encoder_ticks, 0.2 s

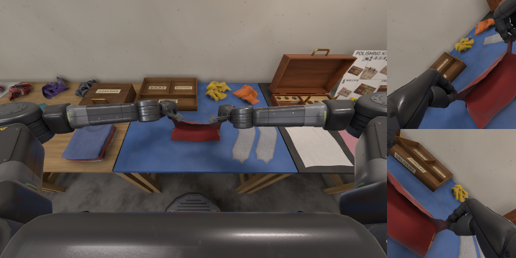R joints 86 44 -112 114 26 -59 90, 487 -139 105, 15 2 -99, 98 12 15, 0, tips 13 41 125, 21 51 126, 4 52 126, -13 47 122, -27 49 110. L joints 78 43 -98 113 31 -58 73, 489 101 125, 14 -4 -99, -95 29 -15, 0, tips 14 -41 125, 20 -51 126, 3 -48 126, -13 -47 121, -28 -49 109. Torso joints 362. Base. Head 0 54. Camera 68 0 624, 58 0 -82, 0 -100 0
3022,2545,778,3350,2341,1375,3073,0,13,41,125,21,51,126,4,52,126,-13,47,122,-27,49,110,2933,2533,938,3337,2402,1386,2877,0,14,-41,125,20,-51,126,3,-48,126,-13,-47,121,-28,-49,109,362,0,0,2048,2048,2668

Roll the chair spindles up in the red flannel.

3002,2568,776,3393,2280,1367,3093,0,17,65,116,20,37,120,5,46,123,-13,47,122,-27,49,110,2918,2549,926,3384,2338,1369,2922,0,17,-63,115,19,-38,120,5,-42,122,-13,-48,121,-27,-49,109,362,0,0,2048,2048,2667
